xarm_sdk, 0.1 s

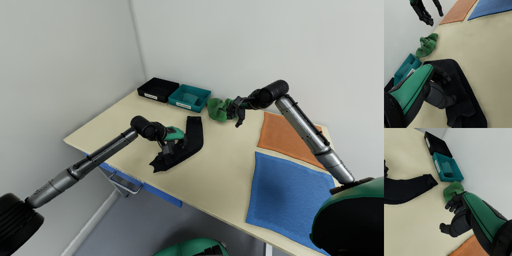R 507 -324 930, -1 0 -100, 100 8 -1, 41, tips 15 19 124, 21 75 126, 4 75 125, -13 75 122, -27 77 109. L 488 -66 835, 3 -1 -100, -41 91 -2, 40, tips 15 -19 124, 21 -74 125, 4 -74 125, -13 -75 122, -28 -77 109. Base. Head -15 40. Camera 123 -22 1331, 68 -20 -71, -26 -97 2
right.set_servo_cartesian([507.3, -324.5, 930.0, -179.4, 0.0, 94.7])
right.set_gripper_position(359)
right.move_thumb(15.1, 19.0, 124.3)
right.move_index(21.1, 74.5, 125.8)
right.move_middle(3.9, 74.6, 125.4)
right.move_ring(-12.9, 74.7, 121.6)
right.move_little(-27.3, 77.0, 109.3)
left.set_servo_cartesian([488.1, -65.7, 834.8, -178.9, 1.1, -155.6])
left.set_gripper_position(355)
left.move_thumb(14.9, -19.1, 124.5)
left.move_index(20.8, -74.3, 125.4)
left.move_middle(3.9, -74.2, 125.3)
left.move_ring(-12.7, -75.1, 121.6)
left.move_little(-27.7, -76.5, 108.9)
base.move(0.0, 0.0, 0.0)
head.move(-15.1, 39.9)

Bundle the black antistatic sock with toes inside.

right.set_servo_cartesian([507.2, -324.4, 930.0, -179.4, -0.1, 94.7])
right.set_gripper_position(358)
right.move_thumb(14.9, 19.1, 124.3)
right.move_middle(4.3, 74.7, 125.9)
right.move_ring(-12.8, 74.4, 121.6)
right.move_little(-27.5, 77.0, 108.8)
left.set_servo_cartesian([488.3, -65.7, 825.4, -178.8, 1.1, -155.6])
left.set_gripper_position(357)
left.move_thumb(14.8, -18.6, 124.5)
left.move_index(20.9, -74.2, 125.9)
left.move_middle(3.8, -74.1, 124.7)
left.move_ring(-12.5, -74.2, 121.7)
left.move_little(-27.6, -76.6, 108.8)
